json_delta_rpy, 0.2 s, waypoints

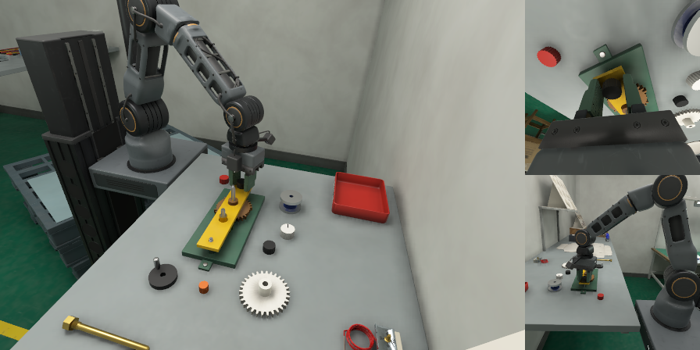R 430 -142 61, 0 0 -100, 96 -28 0, 34. Base. Camera 621 -750 482, -19 83 -53, 97 25 5

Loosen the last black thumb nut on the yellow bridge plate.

{"arm": {"position": {"x": 0.0, "y": 0.0, "z": -0.1}, "rotation": {"roll": 0.0, "pitch": 0.0, "yaw": -27.5}}}
